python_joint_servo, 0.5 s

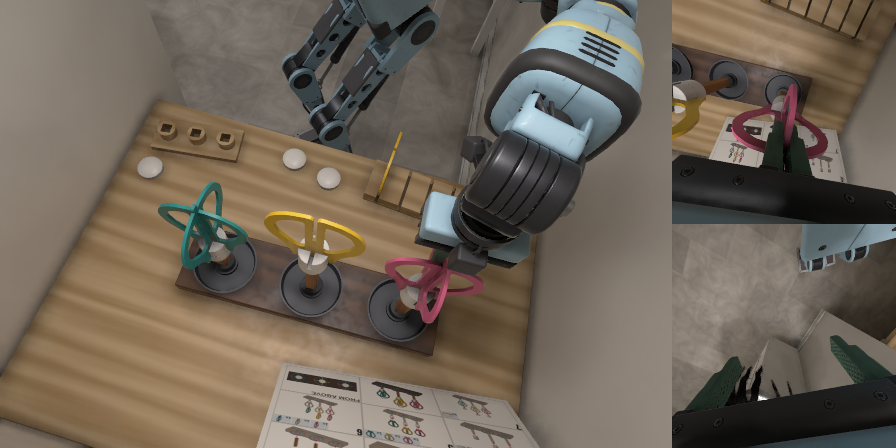R joints 47 115 21 135 -44 99 -131, 255 -338 399, 0 0 -100, 0 100 0, 110. L joints 60 118 -43 74 115 -89 16, 255 749 314, 1 0 -100, -76 65 -1, 5. Torso joints 396. Base. Camera 489 826 834, -22 -32 -92, -90 43 7
right.servo_j([0.821, 2.000, 0.363, 2.351, -0.765, 1.733, -2.285])
right.gripper.move(0.110)
left.servo_j([1.046, 2.051, -0.758, 1.288, 2.000, -1.549, 0.282])
left.gripper.move(0.005)
torso.move(0.396)
base.move(0.000, 0.000, 0.000)

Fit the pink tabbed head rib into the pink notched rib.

left.servo_j([1.061, 2.044, -0.795, 1.306, 1.996, -1.520, 0.287])
left.gripper.move(0.000)
